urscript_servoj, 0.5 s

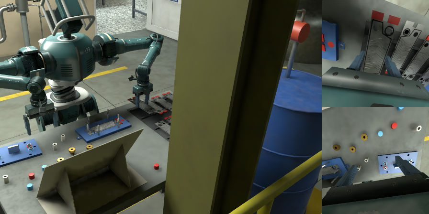R joints 126 72 -122 125 -80 86 -130, 359 -302 170, 1 0 -100, 0 -100 0, 110. L joints 105 85 -121 139 -101 78 -122, 280 308 62, -1 0 -100, -5 100 0, 58. Torso joints 413. Base. Camera 1640 -743 1041, -65 57 -50, 63 77 6
servoj([2.2035, 1.2495, -2.1245, 2.1737, -1.3878, 1.5023, -2.2765]) # right
rq_move(0) # right
servoj([1.8357, 1.4825, -2.1191, 2.4223, -1.7668, 1.3688, -2.1378]) # left
rq_move(122) # left
set_torso([0.413])
set_base([0.000, 0.000, 0.0000])

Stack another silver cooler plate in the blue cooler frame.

servoj([2.2038, 1.2506, -2.1246, 2.1745, -1.3881, 1.5026, -2.2766]) # right
servoj([1.8536, 1.1226, -1.9594, 2.4057, -1.5862, 1.3969, -1.3922]) # left
rq_move(133) # left
